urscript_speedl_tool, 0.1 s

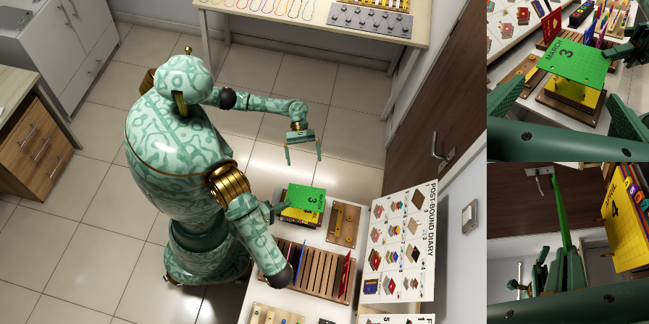R 150 1377 633, 87 5 48, 2 99 -14, 3. L 221 1321 795, 13 45 -88, -98 18 -5, 110. Base. Camera 1521, -1 86 51, 100 2 0

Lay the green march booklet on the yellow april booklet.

speedl(in_tool([-0.023, 0.121, -0.008, -0.02, 0.15, 0.19]), a=5) # right
rq_move(255) # right
speedl(in_tool([0.000, 0.000, 0.000, 0.00, 0.00, 0.00]), a=5) # left
rq_move(0) # left
set_base([0.000, 0.000, 0.00])
